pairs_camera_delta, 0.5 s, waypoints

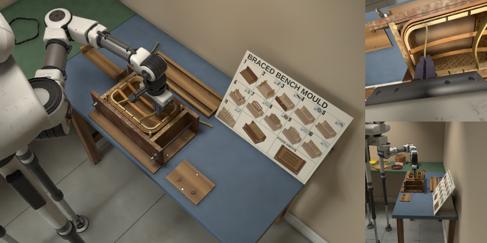R -86 -40 1346, 1 55 84, -73 -57 38, 3. Base. Camera 1264, -1 -54 -84

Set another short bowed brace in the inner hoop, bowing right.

position x=+0 y=+4 z=+6 rotation rx=+0.5 ry=+0.0 rz=+0.0 grip=-3 | base forward=+0 left=+0 turn_left=+0.0
